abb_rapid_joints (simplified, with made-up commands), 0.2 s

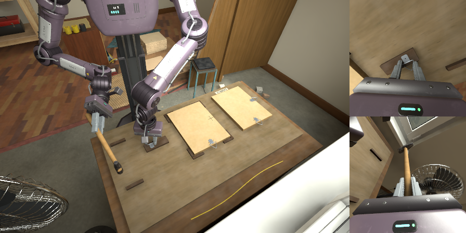R joints -7 33 -48 115 60 -24 -59, 500 -195 188, 96 -17 -23, 16 -35 92, 18. L joints 71 1 -101 56 -70 -10 122, 504 -12 43, 0 0 -100, -38 -93 0, 30. Torso joints 810. Base. Camera 945 -49 716, -62 21 -76, 29 96 2
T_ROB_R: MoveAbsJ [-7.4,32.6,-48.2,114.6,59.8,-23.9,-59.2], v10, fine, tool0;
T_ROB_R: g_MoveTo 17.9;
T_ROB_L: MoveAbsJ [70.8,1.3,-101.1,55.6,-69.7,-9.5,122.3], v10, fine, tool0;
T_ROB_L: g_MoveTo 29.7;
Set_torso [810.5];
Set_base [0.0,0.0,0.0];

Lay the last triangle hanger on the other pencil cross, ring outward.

T_ROB_R: MoveAbsJ [-7.5,32.6,-48.3,114.5,59.9,-23.2,-58.9], v10, fine, tool0;
T_ROB_R: g_MoveTo 12.1;
T_ROB_L: MoveAbsJ [72.1,3.0,-100.3,58.7,-71.2,-9.6,122.6], v80, fine, tool0;
T_ROB_L: g_MoveTo 25.8;
Set_base [0.0,-0.1,0.0];
